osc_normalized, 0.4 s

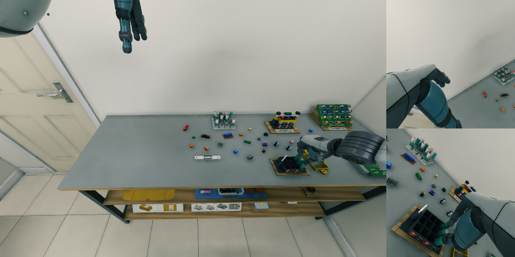R 556 -536 91, 1 -21 -98, 100 1 1, 10, tips 21 36 153, 24 78 155, 9 56 79. L 655 159 553, 0 0 -100, -100 0 0, 119, tips 21 14 152, 30 -130 154, 6 -130 154. Base. Camera 187 -1 646, 72 -1 -70, -2 -100 0

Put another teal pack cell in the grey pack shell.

[0.013, 0.006, 0.046, 0.000, 0.000, 0.000, 0.80, 0.000, 0.000, 0.000, 0.001, 0.012, -0.001, 0.000, -0.003, 0.007, 0.000, 0.000, 0.000, 0.000, 0.000, 0.000, -1.00, 0.000, 0.000, 0.000, 0.000, 0.000, 0.000, 0.000, 0.000, 0.000, 0.000, 0.000, 0.000]
